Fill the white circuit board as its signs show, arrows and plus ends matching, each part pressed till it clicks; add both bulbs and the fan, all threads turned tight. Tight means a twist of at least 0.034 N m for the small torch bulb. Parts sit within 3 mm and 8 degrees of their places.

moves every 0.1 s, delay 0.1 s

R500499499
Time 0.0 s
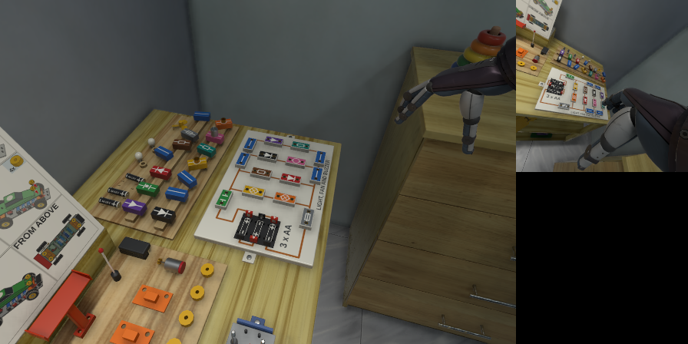C545 R563571341500600500431500572081t513490603i518589604m503590605r489590602l476588586e647536320

Rm500499500
Ri498500500m500484499r500491501l500498501
R500500498i496500500m500463488r500464495l502480506
Ri496500500m501452468r502446473l505455497
Ri497500500m502463463r502455456l506448474
Rm502483472l504465460
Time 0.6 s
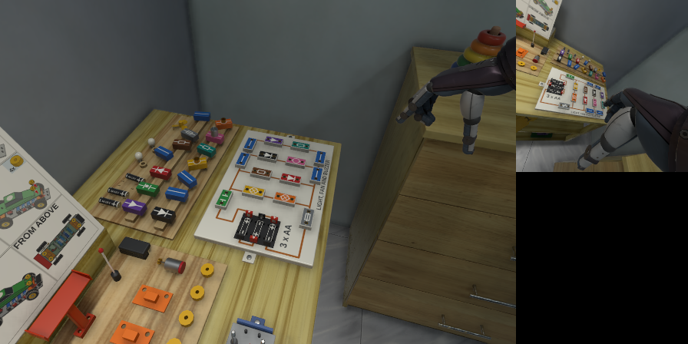C545 R563571340500600500431500572063t513490603i514589604m504541578r491537579l480544584e647536320

Rr501496480
Rm500498494l500499487
Rm500500496r500500498l501500498
R499497499r500501496l500501497
R499491499r500501497l500501497e499492500
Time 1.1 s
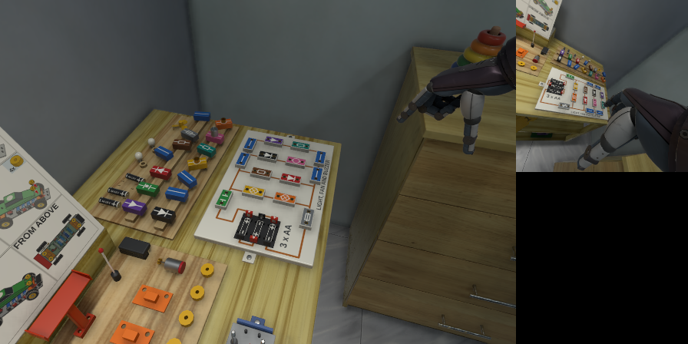C545 R563571341500600500431500572061t513489603i513589604m505537563r492533558l482532552e647536320

R499483498e500483500
R500476498r500500499e500477500
R500471498e499476499
R500473499e499477499
R499477498e500478500
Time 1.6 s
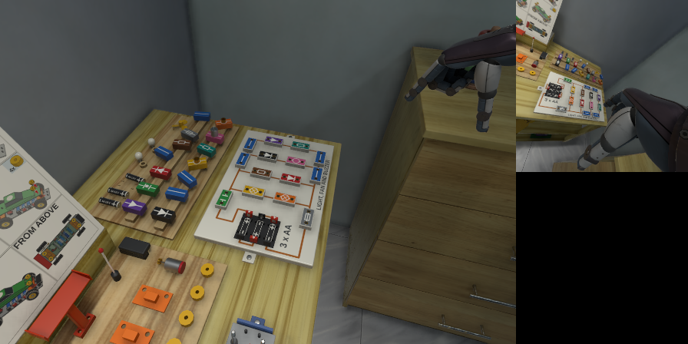C545 R563559340500600500431500572061t513489603i513589604m505537563r492534556l482533550e647526320

R500479499e500478500
R500478499e500478500
R500478499e500478500
R499482498e500479501
R499490498e501484501
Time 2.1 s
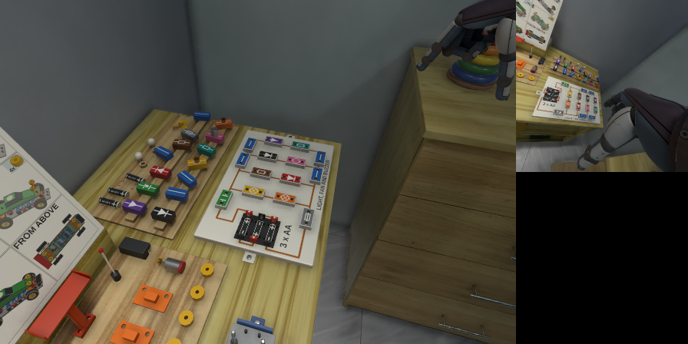C545 R563548341500600500431500572061t513489603i513589604m505537563r492534556l482533550e647515320

hold
R500499499
hold
hold
hold
hold
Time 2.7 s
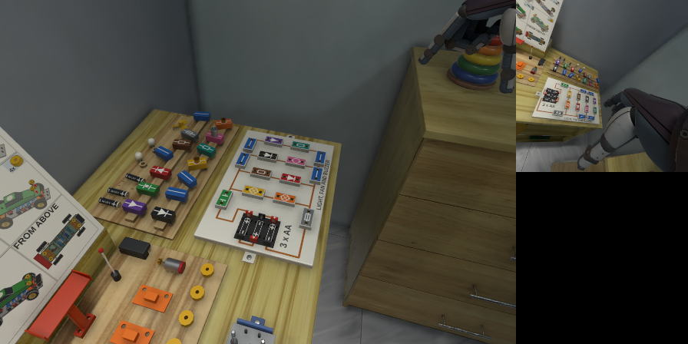C545 R563548341500600500431500572061t513489603i513589604m505537563r492534556l482533550e647513320

R498500495498501502500
R495501491494503504500
R491502487489504507500e500500501
R488503482485506510500e500500501
R486502477481509512500e501500501
R483500473475512514500e501501502
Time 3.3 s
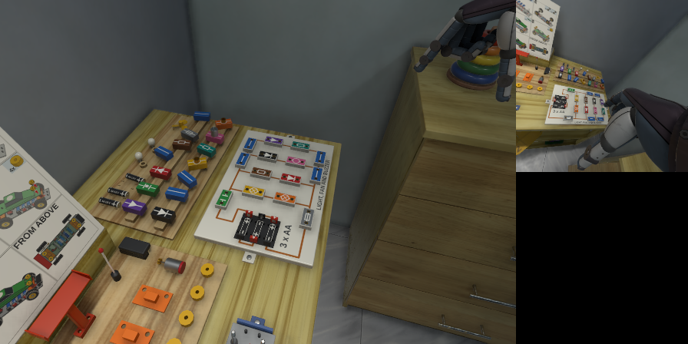C545 R559549334488598483436505577061t513489603i513589604m505537563r492534556l482533550e647513320

R481497470470514515500e501501502
R480495468465516516500e501502502
R479491467460519516500e502502503
R479486469454523515500e501502503
R479481473448526513500e501502504
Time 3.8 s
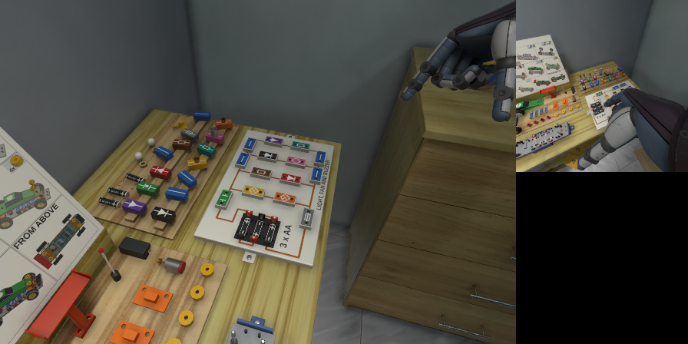C545 R548545318452565441454539580061t513489603i513589604m505537563r492534556l482533550e647514321

R480478478444528512500e501503504
R481476485439530510500e502503504
R483477494435531507500e501503504
R485479503431532504500
R488484512428533502500
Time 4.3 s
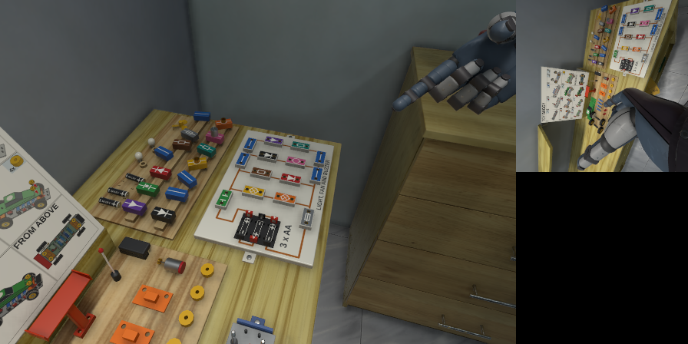C545 R536531311414487451473593523061t513489603i513589604m505537563r492534556l482533550e648515323

R491490520425533500500
R495499526425533499500
R499508530423534499500
R504517530423534500500
R508526530424535500500e502504505
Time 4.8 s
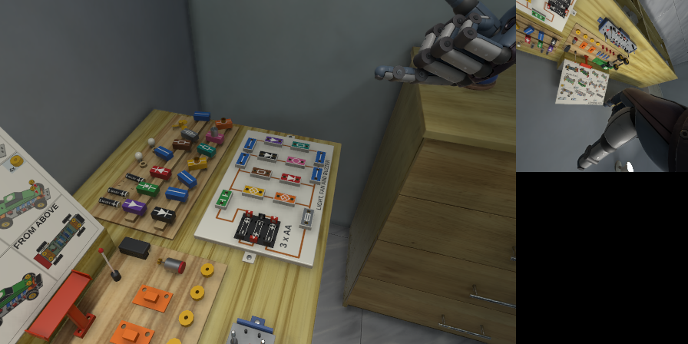C545 R534530326412481543454553429061t513489603i513589604m505537563r492534556l482533550e649517325

R512533530426537501500e501502503
R517538529430540502500e501503503
R523545529432544503500e501506506
R528548526438545503500e501507507
R531549521443547502500e500506507
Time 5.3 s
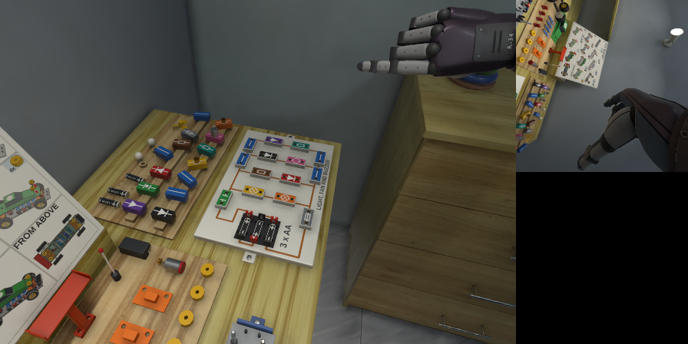C545 R544552343457561567410468471061t513489603i513589604m505537563r492534555l482533550e649519328

R532544515453546502500e499505505
R533540510461544501500e499503503
R533535507468542500500
R531528504475539500500
R529524502481536499500
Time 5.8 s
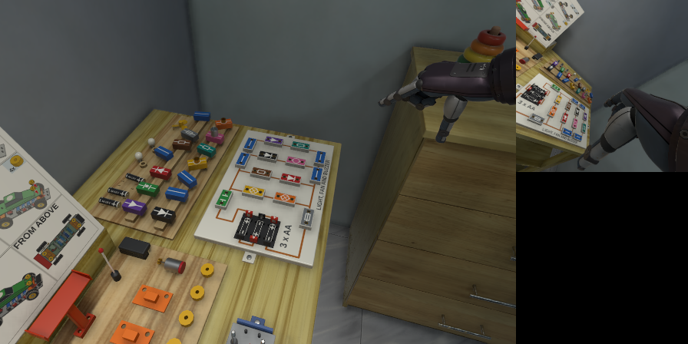C545 R562575349491597523428478565061t513489603i513589604m505537563r492534555l482533550e649522331

R526519500485532499500
R523515499488527498500
R519512498491522498500
R515509498494517498500
R510506498497511499500
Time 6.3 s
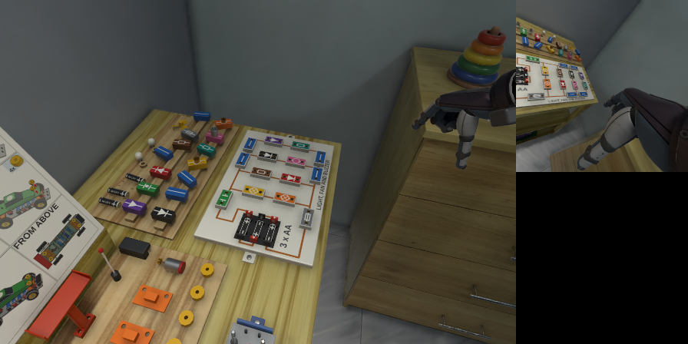C545 R575584349499600502469498595061t513489603i513589604m505537563r492534555l482533550e649522331

R505502498499506499500
R502500499
hold
hold
hold
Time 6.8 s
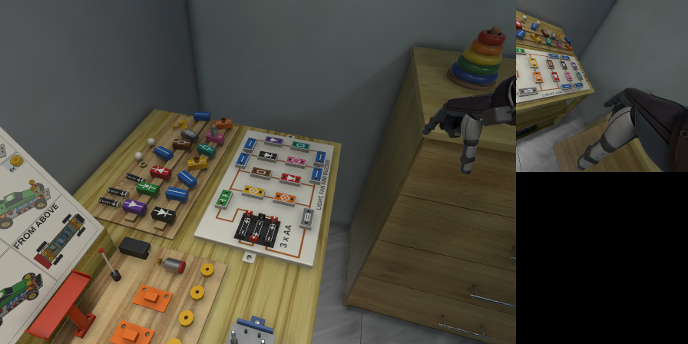C545 R577585348500600500476500597061t513489603i513589604m505537563r492534555l482533550e648522331

hold
R499499498
R499499497
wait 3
R500498499
R501494501500499500500
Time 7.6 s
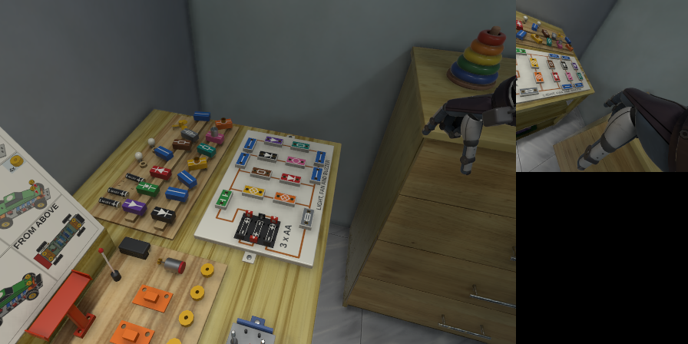C545 R577585348500600500476500597061t513489603i513589604m505537563r492534555l482533550e648522331

R502485506499496499500
R505474513499493499500e515496501
R509462518499490499500e522494500
R514452522500486499500e528495501
R518447524500484500500e531497503
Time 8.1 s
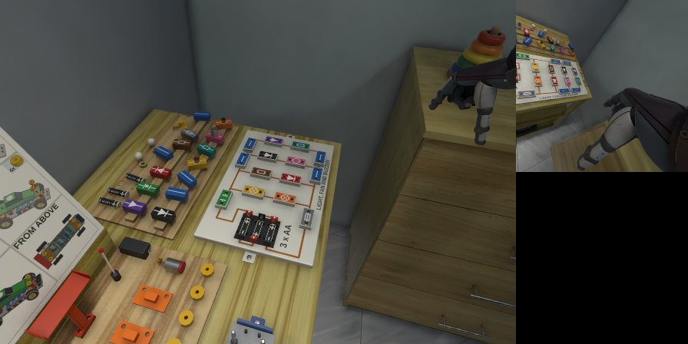C545 R581570356502600499463502593061t513489603i513589604m505537563r492534555l482533550e657520331

R522446524501482501500e532498502
R525449522502482502500e530499501
R525454519503483502500e527501501
R522463514503487502500e522501501
R515477509503491502500e514501501
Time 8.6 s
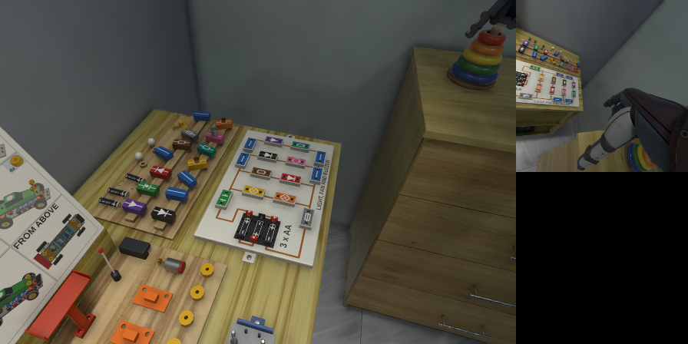C545 R593546367498600502438498578061t513489603i513589604m505537563r492534555l482533550e671520332

R507488504
R502496500501498500500
hold
hold
hold
B501499502
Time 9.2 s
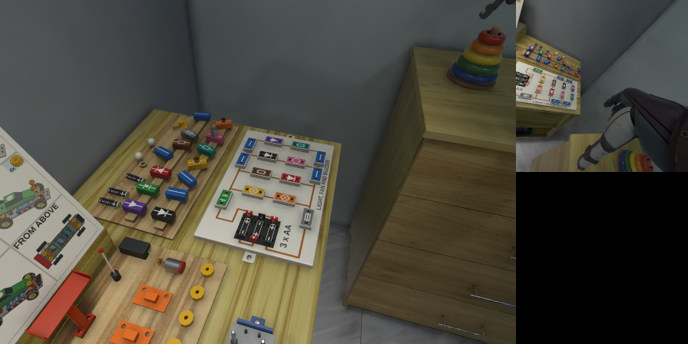C545 R595542368497600503434496575061t513489603i513589604m505537563r492534555l482533550e673520332

R499500499 B506496510
B513492521
B520488532
B526484542
B532481552
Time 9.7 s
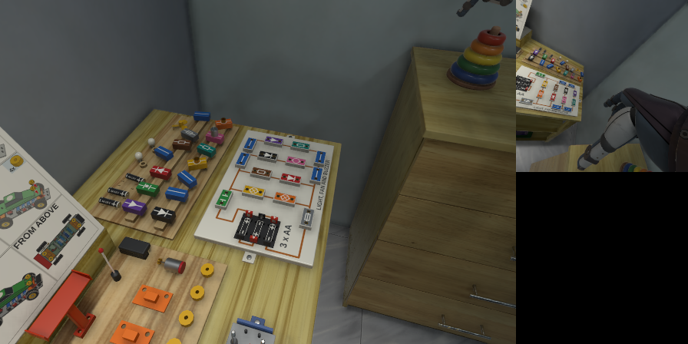C545 R582542371497600503428496569061t513489603i513589604m505537563r492534555l482533550e663520342

B538478560
B542476567
B546474573
B549473578
B551472581
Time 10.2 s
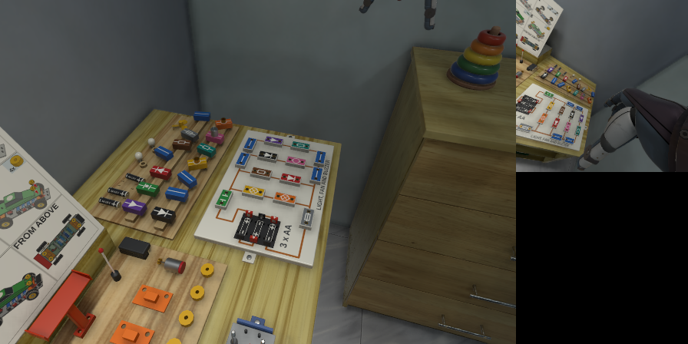C545 R542543375496600502413496550061t513489603i513589604m505537563r492534555l482533550e628520366

B552471583
B551472582
B551472581
B549473578
B546474572
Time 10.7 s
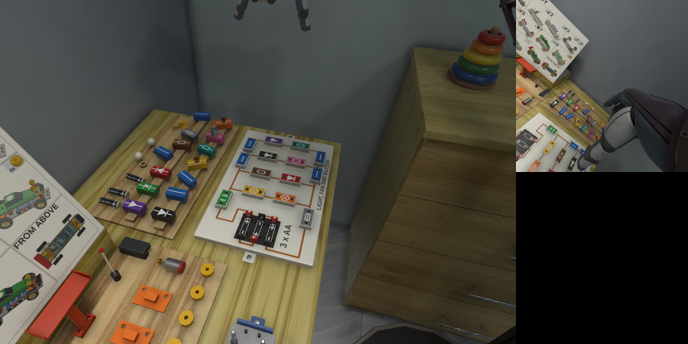C545 R496543366496600501403496522061t513489603i513589604m505537563r492534555l482533550e581520383

B542477566
B537479560
B531482550
B525484542
B519488531
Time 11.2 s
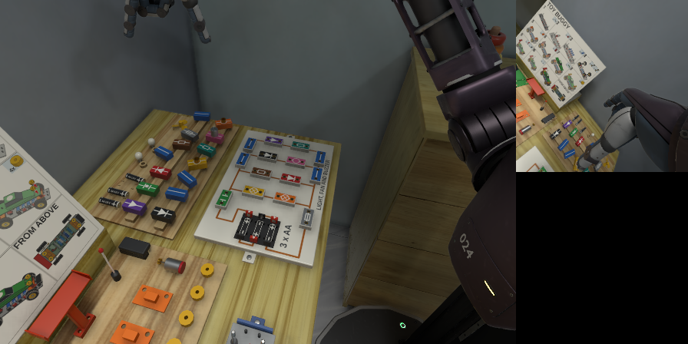C545 R466543352496600500400496502061t513489603i513589604m505537563r492534555l482533550e546520386

B512493520
B505497509
hold
hold
hold
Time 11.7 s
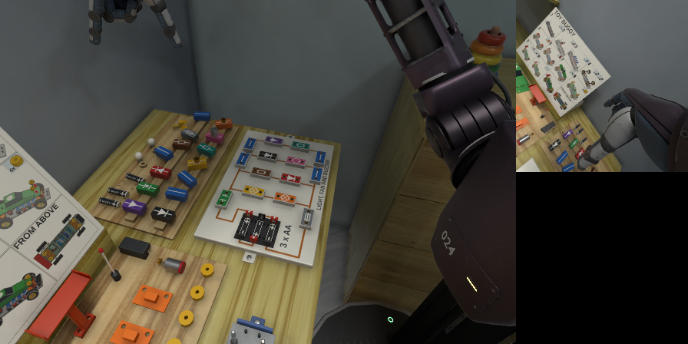C545 R462542348496600500400496498061t513489603i513589604m505537563r492534555l482533550e540520386

hold
hold
hold
hold
R501509510t500510501i500490501
R500520523500501501500t500512501i500489501
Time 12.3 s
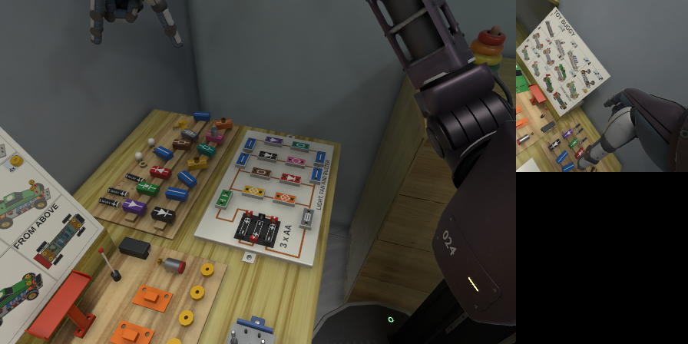C545 R461543349496600500400496498061t513490603i513589604m505537563r492534555l482533550e540521387

R499532539t500513501i500487501
R499540548500502501500i500494501m500500499
R499545552500502502500t501522499i501478499m500500497r500500498l500500498
R499545552t500509500i500491500m500500499r500500499l501500500
R499545553501501501500t501524497i501476496m500500498r500500498l500500499e511546532
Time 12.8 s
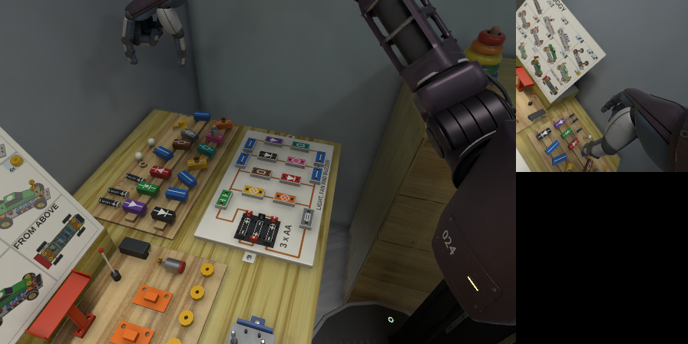C545 R461562371493600500400493501028t513511605i513566606m505537561r492534555l482533549e546537404

R499545553501502501500t499491500i499511500m500500502r500500501l500500501
R499545553500502502500l500500501
R500546553500502502500
R500546553500502502500t500493500
R499545553501502502500
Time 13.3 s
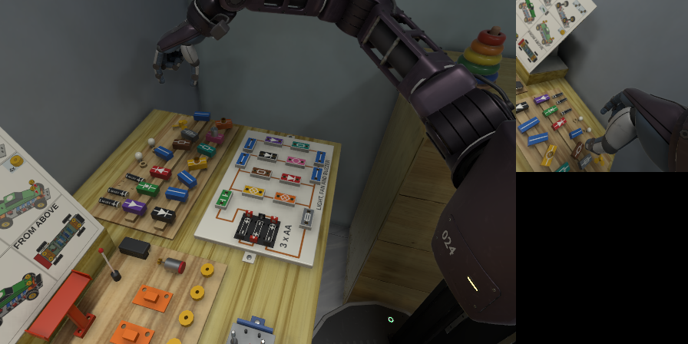C545 R460586399491600500400491503036t512507605i513573605m505537563r492534555l482533550e552557415

R498545554
R499545554500502502500
R499545553500502502500
R499545553501502502500
R498545552501502502500
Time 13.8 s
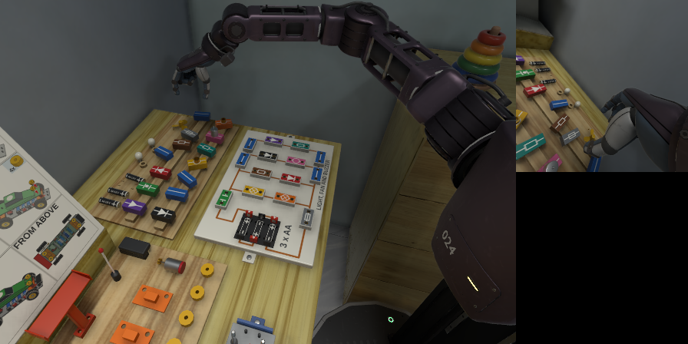C545 R460609428488599500401488506038t512505605i513574605m505537563r492534555l482533550e553566417

R498544548501502502500
R499537534
R499529518
R500516506500501501500
hold
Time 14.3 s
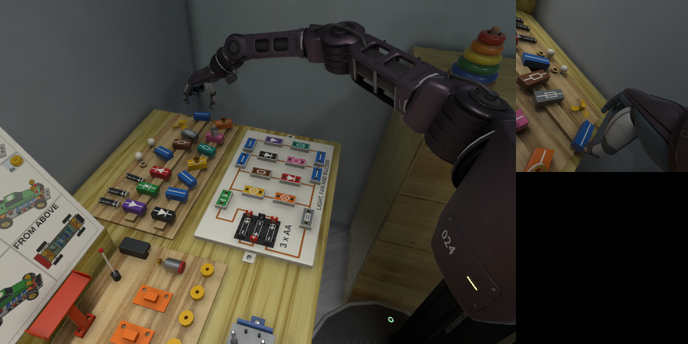C545 R459629446487599501401486508038t512505605i513574605m505537563r492534555l482533550e545574414

hold
hold
R500500498
hold
R501501498
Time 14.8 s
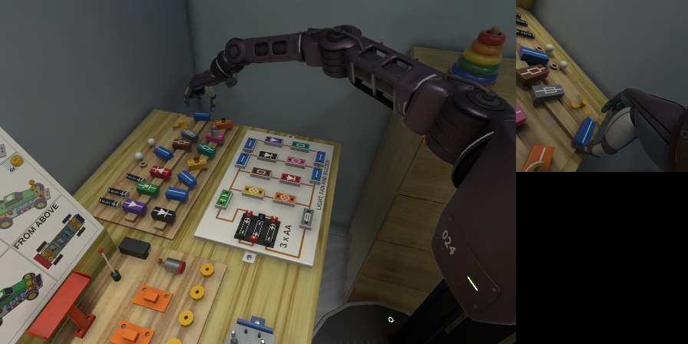C545 R459630446486599501401486509038t512505605i513574605m505537563r492534555l482533550e545574414

R502504498
R502507498
R501509498
R500509498
R500509498
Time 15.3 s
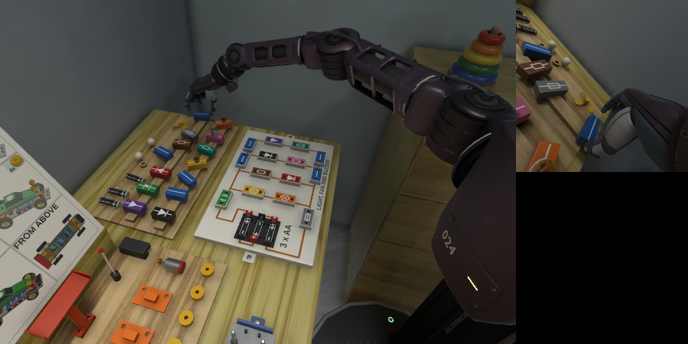C545 R459634446486599501401486509038t512505605i513574605m505537563r492534555l482533550e544576414

R501508499t500504500i500495500
R501506499
R501503499t500504500
Rt500504500i500495500
Ri500495500
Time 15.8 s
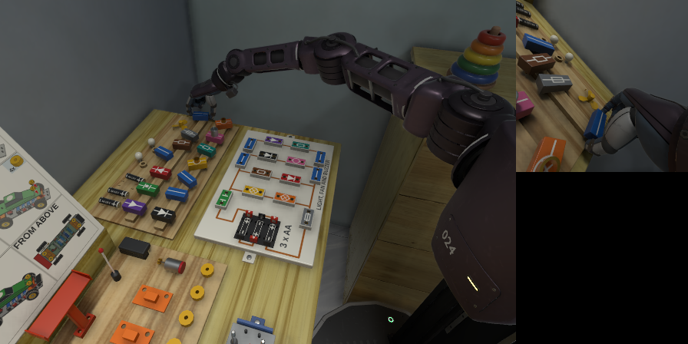C545 R459637446486599501401486509031t512509605i513568605m505537563r492534555l482533550e544578413

Rt500504500i500495500
Rt500502500i500498500
Rt501507499i501494499m500500498r500500499l500500499
Rt501511499i501489499m500500497r500500497l501500498
Rt501512498i501488498
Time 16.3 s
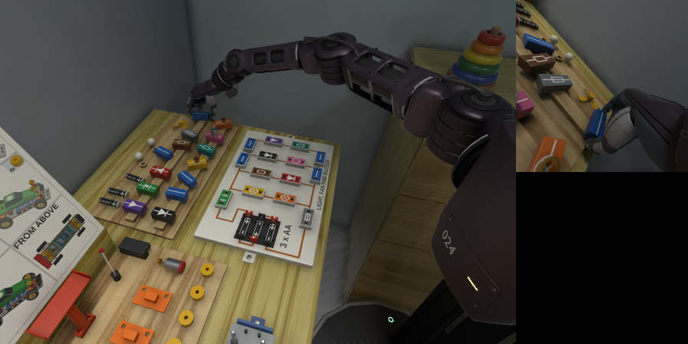C545 R459637446486599501401486509028t513511605i513566605m505537561r492534554l482533549e543578413

Rt501513498i501487498m500500497l501500498
Ri501487498m500500497r500500498l500500498
Rr500500498
Rm500500497r500500498l500500498
R501495498
R501489498m500500498r500500498l500501498
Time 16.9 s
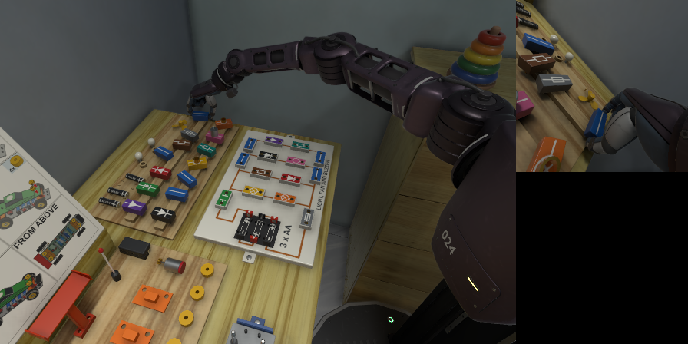C545 R459636446486599501401486509028t513511604i512565605m505537556r492533551l482533546e544577413

R504478496500501500500m500500498r500500498
R510468493500503500500
R519462487500506500500
R528460481500509500500t500513498m500501498r500501499l500501499
R529464480500509500500
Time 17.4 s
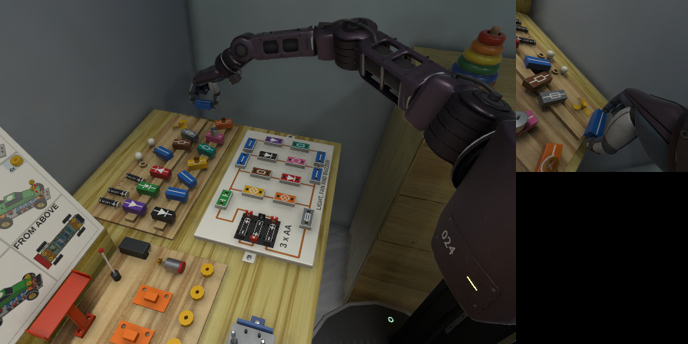C545 R466621442486599502402486517028t513511604i512565605m505537554r492534549l482534544e558571419

R523473485500507500500
R514484491500505500500
R506493495r499501499l500501499
hold
R500499499
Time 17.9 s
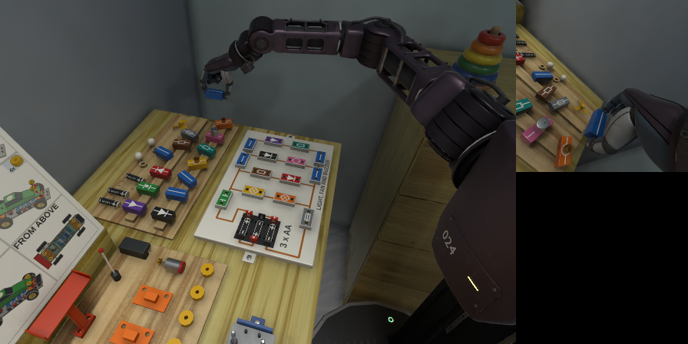C545 R472613437486599504404485524028t512511604i512565605m505538552r491535547l482535543e567573421

R500499499
B501503499
B503511496
B506523491
B509535487
B512545483
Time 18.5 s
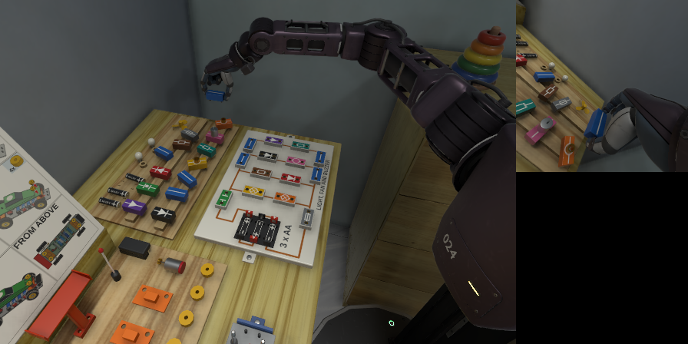C545 R473613434486599504404485526028t512511604i512565605m505538552r491535547l481536543e568573414

B515554479
B517560477
B517563476
B518565475
B518563475
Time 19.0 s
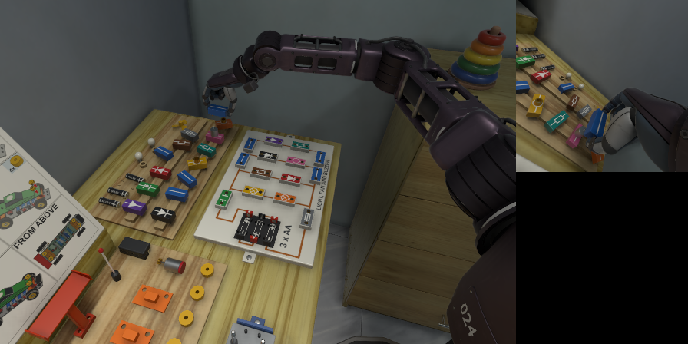C545 R477613413486599505407485533028t512511604i512565605m505538552r491535547l481536543e570573385

B517561476
B515555479
B512547482
B510536486
B507525490
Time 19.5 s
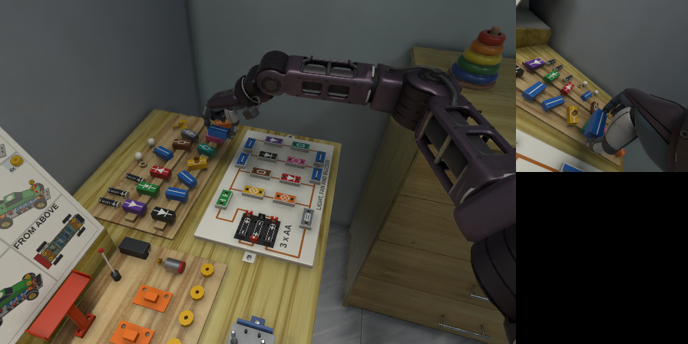C545 R479613393487599506410485540028t512511604i512565605m505538552r491535547l481536543e570573359

B504513495
hold
hold
hold
hold
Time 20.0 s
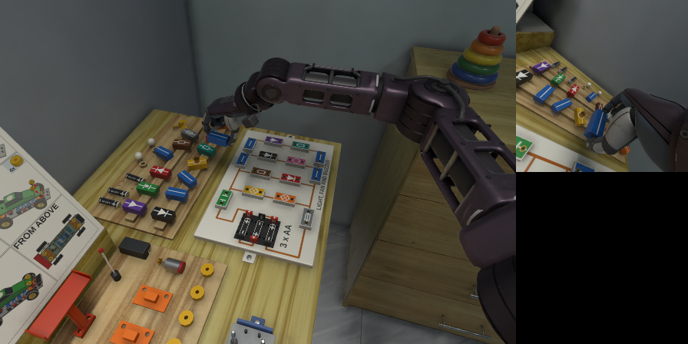C545 R479613390487599506410485541028t512511604i512565605m505538552r491535547l481536543e570573356

hold
hold
hold
R501500500500502500500
R505503506500512500500
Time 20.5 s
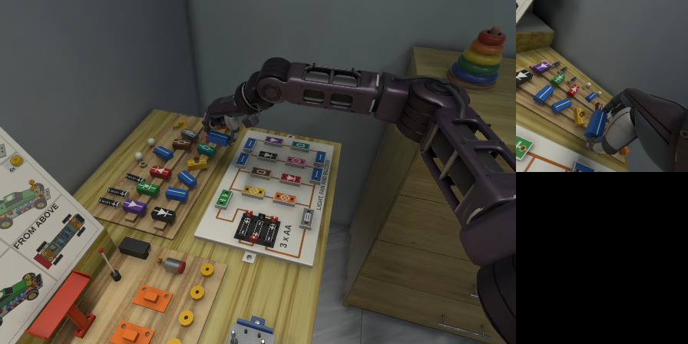C545 R479613390487599506411485542028t512511604i512565605m505538552r491535547l481536543e570573356

R509507512499523500500
R511510517499529499500
R511511519500531499500
R511511519500532500500
R512511518499533500500
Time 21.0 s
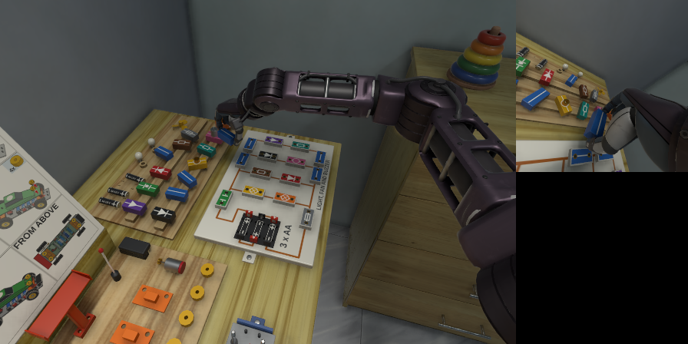C545 R485618399492599510440487579028t512511604i512565605m505538552r491535547l481536543e568573356

R512510518499533500500
R512510518500532499500
R512511519500532499500
R512511519499532499500e470493495
R511511518499532500500
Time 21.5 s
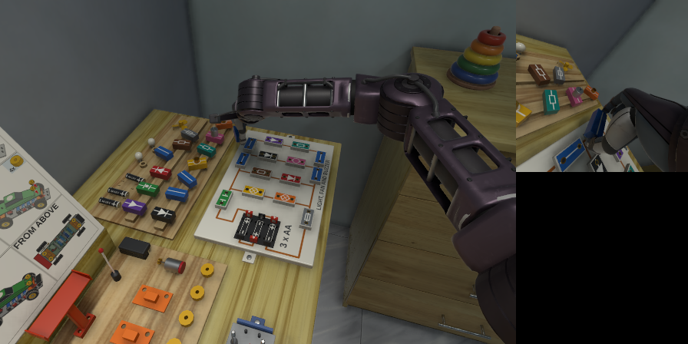C545 R491624409499599511493489599028t512511604i512565605m505538552r491535547l481536543e556570355

R511510517500531500500
R509514513500525499500
R506515509500518499500
R503509504500510500500
hold
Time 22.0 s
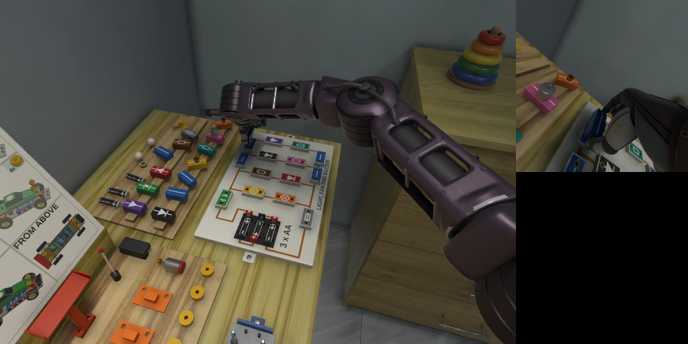C545 R495631416504599510532489594028t512511604i512565605m505538552r491535547l481536543e542572352

R501499499
hold
hold
R501501499502499499500
R502504499503498498500
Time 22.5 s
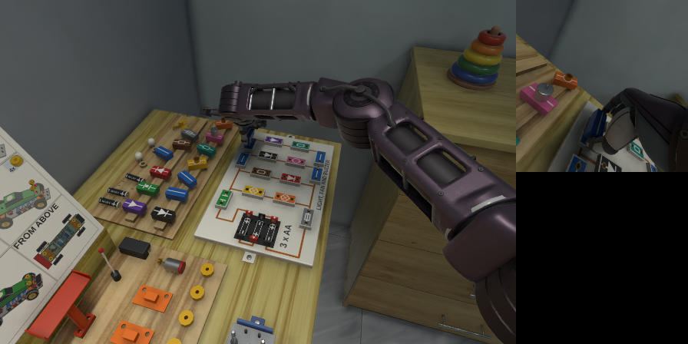C545 R495631416504599511532489594028t512511604i512565605m505538552r491535547l481536543e542572352

R503505499
R502504499
R501504499
R500504498
R500505498
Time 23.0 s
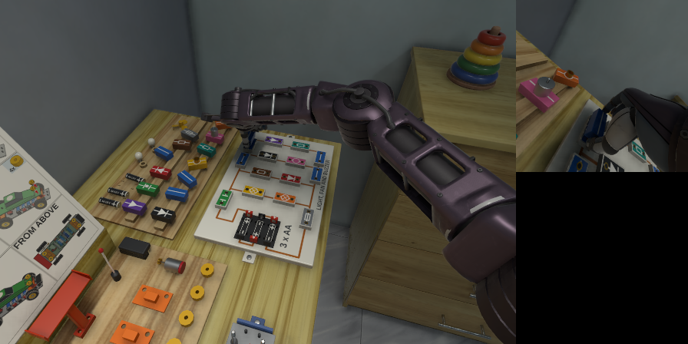C545 R496633416505599513531486594028t512512604i512566605m505538552r491535547l481536543e542573352

R500506499
Rt500511499i502486498r500501499
hold
hold
R499500499
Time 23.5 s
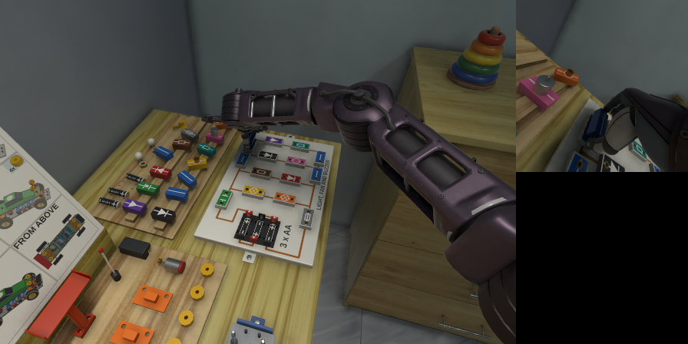C545 R496634416505599513531487594028t511512604i512566605m505538552r491536547l481536543e542573352

R499496499
R499493499
R500491499
R501492498
Rt501513499
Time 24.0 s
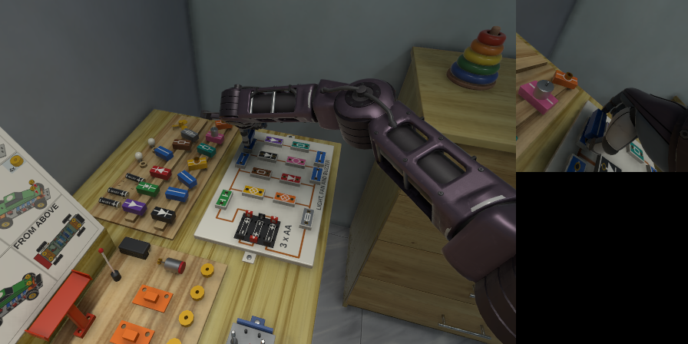C545 R496631416505599512531487594028t511511604i513565605m505538552r491536547l481536543e543572352

hold
hold
R500502499502501499500
R500505500503502498500
R500506500502502498500
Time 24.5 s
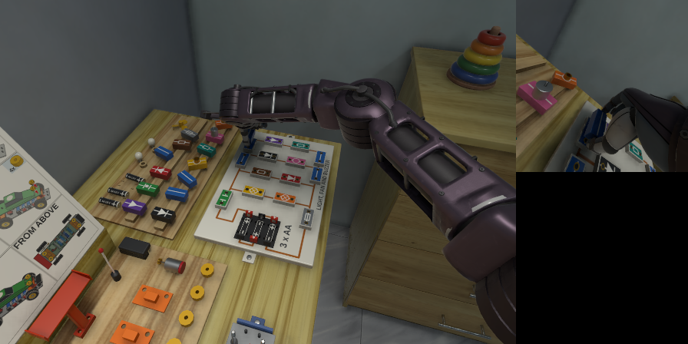C545 R496632416507599514532484594028t511511604i513565605m505538552r491536547l481536543e542572352

R500505499t502514498
R501504499
R501505499
R500506499
R500507499t503512499
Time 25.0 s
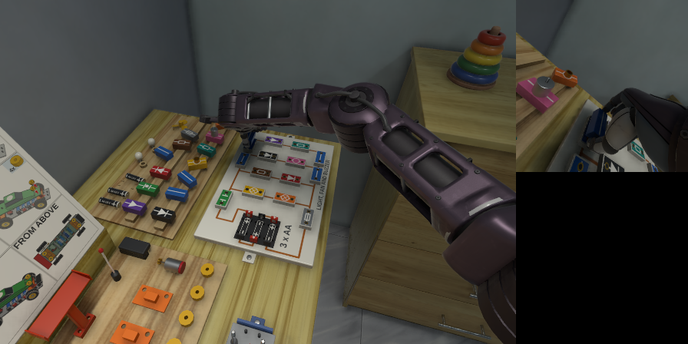C545 R496634416507599515532484593027t511512604i513566605m505538552r491536547l481536543e540574351

hold
hold
hold
R499502500
R499497500
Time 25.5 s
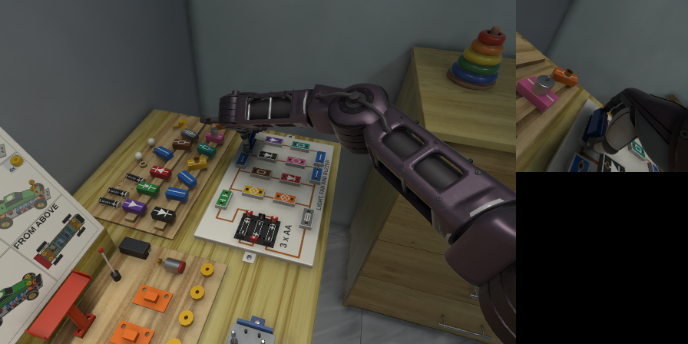C545 R496634416507599515532484593027t511512604i513566605m505538552r491536547l481536543e540574351

R500494499
R500492499
hold
R501496498
hold
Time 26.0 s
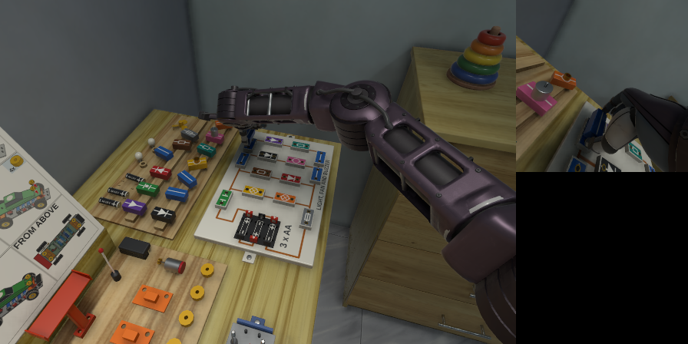C545 R496631416507599515532484593028t513511605i513565605m505538552r491536547l481536543e541573352

R501499499
hold
R501501499498498500500
R501503498497496500500
R501504499
R500504499499499500500e497500499
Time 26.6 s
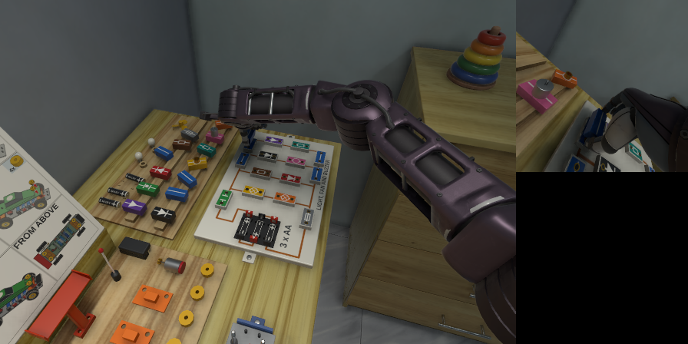C545 R496632416507599512529486595028t513511605i513565605m505538552r491536547l481536543e542573352

R500504499e495500499
R500504498e496501500
R500505499e497502500
R500506499
R500506499
